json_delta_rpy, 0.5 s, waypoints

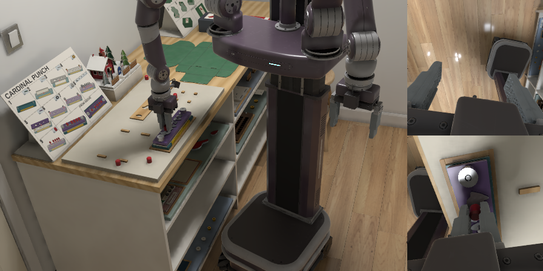R 330 -285 85, 0 0 -100, 25 -97 0, 17. L 364 424 340, 0 0 -100, 0 -100 0, 94. Base. Camera 1393 782 1048, -63 -53 -56, -60 80 -7

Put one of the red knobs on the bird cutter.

{"right": {"position": {"x": -0.6, "y": 0.3, "z": -8.4}, "grip": 0.28}, "left": {"position": {"x": 0.0, "y": -0.1, "z": 0.0}, "rotation": {"roll": 0.0, "pitch": -0.1, "yaw": 0.0}}}
